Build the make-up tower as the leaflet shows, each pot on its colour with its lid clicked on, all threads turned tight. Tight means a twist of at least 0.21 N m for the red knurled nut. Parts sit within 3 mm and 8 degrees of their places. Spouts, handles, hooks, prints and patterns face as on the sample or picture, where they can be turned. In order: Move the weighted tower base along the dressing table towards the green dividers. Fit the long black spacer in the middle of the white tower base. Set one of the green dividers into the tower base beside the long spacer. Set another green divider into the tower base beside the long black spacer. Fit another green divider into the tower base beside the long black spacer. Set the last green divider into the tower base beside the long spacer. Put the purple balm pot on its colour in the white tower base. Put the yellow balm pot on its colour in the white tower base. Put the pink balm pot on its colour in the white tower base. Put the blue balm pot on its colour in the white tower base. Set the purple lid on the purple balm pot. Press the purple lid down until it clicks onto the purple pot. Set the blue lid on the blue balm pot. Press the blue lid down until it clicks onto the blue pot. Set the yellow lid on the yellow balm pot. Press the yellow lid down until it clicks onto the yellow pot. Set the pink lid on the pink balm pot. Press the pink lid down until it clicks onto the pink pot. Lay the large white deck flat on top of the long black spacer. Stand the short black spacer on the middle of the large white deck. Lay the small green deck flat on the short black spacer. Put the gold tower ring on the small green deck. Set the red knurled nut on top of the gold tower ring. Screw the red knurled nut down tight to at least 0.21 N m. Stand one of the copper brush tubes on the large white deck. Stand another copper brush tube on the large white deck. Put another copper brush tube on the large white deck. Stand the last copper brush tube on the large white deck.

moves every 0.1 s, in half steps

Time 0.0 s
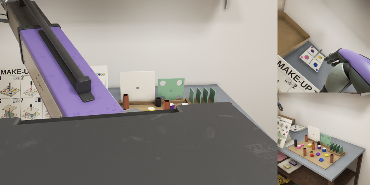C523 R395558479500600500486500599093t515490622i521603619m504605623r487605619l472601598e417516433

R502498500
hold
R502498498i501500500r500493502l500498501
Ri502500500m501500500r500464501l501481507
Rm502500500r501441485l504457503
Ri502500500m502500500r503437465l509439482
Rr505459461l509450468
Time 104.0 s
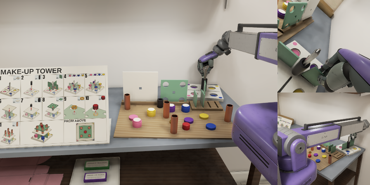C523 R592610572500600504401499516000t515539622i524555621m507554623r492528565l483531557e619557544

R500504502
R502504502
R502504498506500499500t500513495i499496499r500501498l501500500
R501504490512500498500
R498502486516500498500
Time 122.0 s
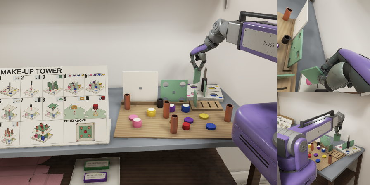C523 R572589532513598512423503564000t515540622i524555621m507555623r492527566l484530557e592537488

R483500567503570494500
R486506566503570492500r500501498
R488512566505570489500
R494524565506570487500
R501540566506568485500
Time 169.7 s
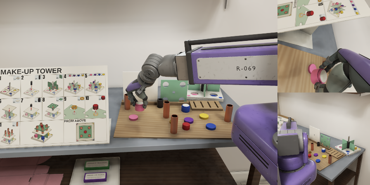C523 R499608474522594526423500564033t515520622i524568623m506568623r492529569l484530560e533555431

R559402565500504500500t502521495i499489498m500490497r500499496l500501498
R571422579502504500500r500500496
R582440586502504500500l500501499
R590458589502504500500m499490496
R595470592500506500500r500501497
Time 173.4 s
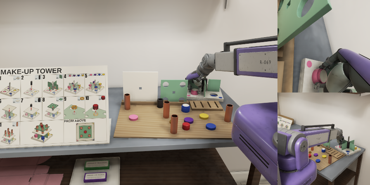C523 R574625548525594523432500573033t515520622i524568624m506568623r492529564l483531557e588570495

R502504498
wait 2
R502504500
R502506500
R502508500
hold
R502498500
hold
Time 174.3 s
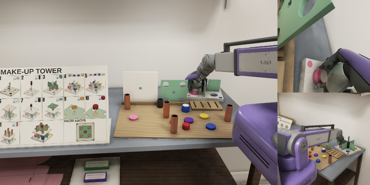C523 R574625548525594523432500573033t514520622i524568623m506568623r492529564l483531557e588570495

R502500500
Rt503521494i497488497m501491497
hold
hold
Rt502514497i499492499m500494499r500500499
R502498498t500503500i500498500m500499500r500500499
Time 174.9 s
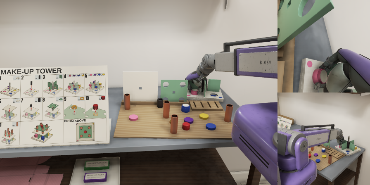C523 R574625548525594523432500573033t514520622i523568624m507568623r492529564l483531557e588570495

Rt500499500i501500500m499500500r499500500l499500500
Ri500501500m500500499r499500500l500500499
Rt500499500m500501500r500500499l501500500
Ri500502500m500501500r501500500l501500500
R502498500t500497500i500507500m500504500
Rt501494499i500509499m500508499r500500504l500500502
Rt501496499r499499506l500500508
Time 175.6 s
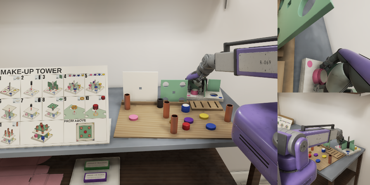C523 R574625548525594523432500573041t514517622i524573624m506572623r493529564l483531556e588570495

Rt501499500m500505500r499501509l500500510
R502490498t500502500r499502508l500501510
R502478498t500503500i500499500
R502464498t500503500i500499500r500501503l500501505
R502454500r500501503l500501502
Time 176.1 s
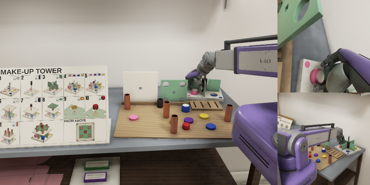C523 R574623548525594523432500573048t515516622i524578623m506578623r492531576l483532567e588567495

R501440494l500501502
R502424486498498500500l500501502
R501416462492490503500t500497500i500503500m500503500l500500502
R503416429485482508500
R503436401479474511500i500503500
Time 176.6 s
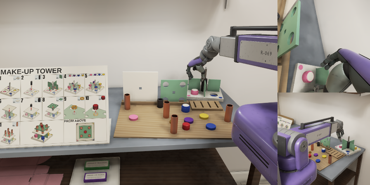C523 R574603541521596520427502569050t515515622i524580623m506580623r492532579l482532570e591551490

R503460383478470513500
R498484373476468515500
R493504370474466516500
R477526384476466517500
R456550407480470517500
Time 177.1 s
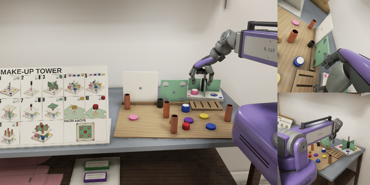C523 R571600510506600505411503546052t515514622i524581623m507581623r492532579l482532570e599547474

R440570441484476514500
R430582477489484509500
R437574500493492505500
R455554508
R475530507
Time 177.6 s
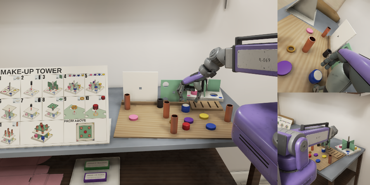C523 R557616503499600497406501534052t515514622i524581623m507581623r492532579l482532570e590561475

hold
hold
R502498498
hold
R502500500
R502508500
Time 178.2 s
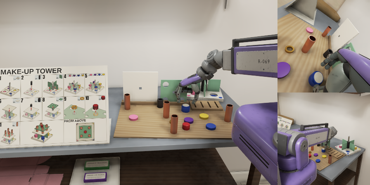C523 R555619504499600496406500534052t515514622i524581623m507581623r492532579l482532570e589563476

R502516500
R500524500
R500528502t500502500i500497500m500498500
R500526502t500505500i500494500m500495500
R502518500m500495500
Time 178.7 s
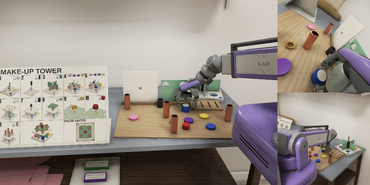C523 R555625504499600496406500534048t515516622i524578623m506579623r492532579l482532570e589568477

R502508500i500495500m500495500
Ri500496500m500495500
Ri500496500m500495500
Rt500501500i500496500m500495500
Rt500504500i500496500m500495500
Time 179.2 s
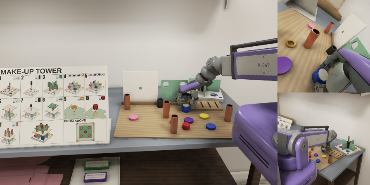C523 R555626504499600496406500534038t515519622i524572623m506572623r492532579l482532570e589569477

Rt500505500i500496500m500495500
Rt500500499i500496500m500500499
Rt500507499i499498500m500496499r500500498
Rt501514497i499495499m500493498r500499496l501499497
Rt502521495i499493498m499490497l501499496
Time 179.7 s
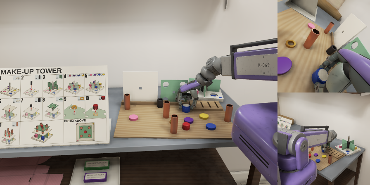C523 R555626504499600496406500534034t515521622i524569623m507570623r492531577l482532569e589569477

Ri499492498r500499496l502499496
R502492498t502520494i499490498m499489496r500499496l502499496
R502478498t501519495r500499496l502500496
R509470495r500499496l501499496
R522470485500504500500r500499496l501499496
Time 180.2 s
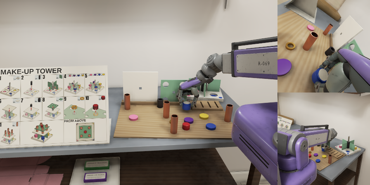C523 R555623504499600497406500534033t515521622i524569623m506569623r492530572l484531563e589566476

R541474489500518500500r500499496l500499497
R559474504502540500500
R568480525502558500500r500499496l500501498
R566488542502568498500
R561494550502572498500r500499496
